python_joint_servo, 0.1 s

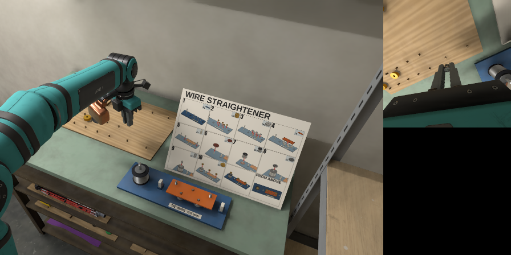R joints 13 6 97 0 76 -155, 702 -148 113, 1 0 -100, -62 -78 -1, 13. Camera -41 -347 763, 74 -4 -67, 1 -100 7
arm.servo_j([0.229, 0.110, 1.701, 0.007, 1.321, -2.702])
arm.gripper.move(0.013)

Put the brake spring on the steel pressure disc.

arm.servo_j([0.300, 0.002, 1.802, -0.001, 1.333, -2.710])
arm.gripper.move(0.007)
